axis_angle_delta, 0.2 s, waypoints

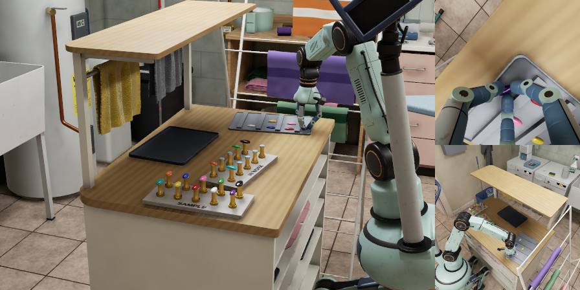R 289 -363 869, 0 1 -100, 96 28 0, 11, tips 0 -13 146, 12 6 146, -12 7 146. Base. Camera -60 1735 1600, 29 -89 -36, -95 -31 0

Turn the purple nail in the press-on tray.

position: 0.0 0.1 0.0; rotation: 0.00 0.00 -1.00 15.5; gripper: 1.1; thumb: 0.0 0.0 0.0; index: 0.0 0.0 0.0; middle: 0.0 0.0 0.0
